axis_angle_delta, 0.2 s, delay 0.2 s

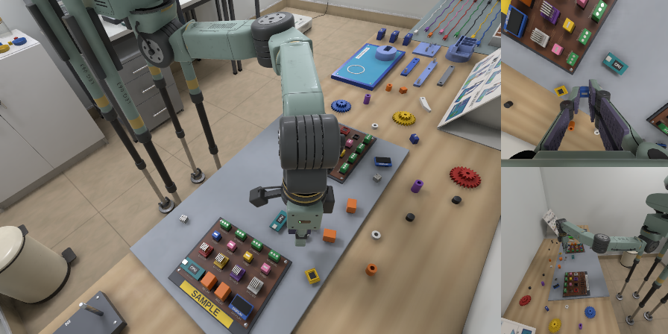R 817 -220 85, 0 0 -100, -56 83 0, 14. Base. Camera 931 -441 570, -47 47 -75, 78 61 -10

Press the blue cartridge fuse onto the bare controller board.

position: -0.4 4.5 0.1; rotation: 0.00 0.01 1.00 16.8; gripper: 0.7
base: 0.0 0.0 0.0
